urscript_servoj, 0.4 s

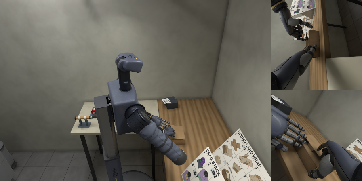R joints 41 22 -104 113 -21 -85 95, 374 23 71, 31 7 -95, 93 20 32, 51, tips 15 2 124, 15 92 126, 7 44 74, -10 40 66, -21 39 59. L joints -28 35 -19 113 22 -14 -54, 377 199 28, 68 15 -72, -35 93 -13, 30, tips 56 -104 74, 27 -144 96, 4 -154 102, -18 -145 97, -40 -123 85. Torso joints 836. Base. Camera -97 -982 1192, 18 83 -52, 97 -25 -6
servoj([0.7118, 0.3768, -1.8199, 1.9773, -0.3658, -1.4911, 1.6575]) # right
rq_move(120) # right
set_thumb([0.015, 0.002, 0.124]) # right
set_index([0.015, 0.092, 0.126]) # right
set_middle([0.007, 0.044, 0.074]) # right
set_ring([-0.010, 0.040, 0.066]) # right
set_little([-0.021, 0.039, 0.059]) # right
servoj([-0.4820, 0.6147, -0.3348, 1.9774, 0.3781, -0.2409, -0.9348]) # left
rq_move(175) # left
set_thumb([0.056, -0.104, 0.074]) # left
set_index([0.027, -0.144, 0.096]) # left
set_middle([0.004, -0.154, 0.102]) # left
set_ring([-0.018, -0.145, 0.097]) # left
set_little([-0.040, -0.123, 0.085]) # left
set_torso([0.836])
set_base([0.000, 0.000, 0.0000])

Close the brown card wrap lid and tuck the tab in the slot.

servoj([0.7146, 0.3758, -1.8156, 1.9715, -0.3586, -1.4849, 1.6560]) # right
rq_move(122) # right
set_index([0.015, 0.091, 0.125]) # right
set_ring([-0.010, 0.040, 0.065]) # right
servoj([-0.4807, 0.5898, -0.3223, 1.9771, 0.3515, -0.2944, -0.9424]) # left
rq_move(215) # left
set_index([0.024, -0.144, 0.096]) # left
set_middle([0.016, -0.142, 0.113]) # left
set_ring([-0.018, -0.144, 0.097]) # left
set_base([0.000, 0.000, 0.0002])
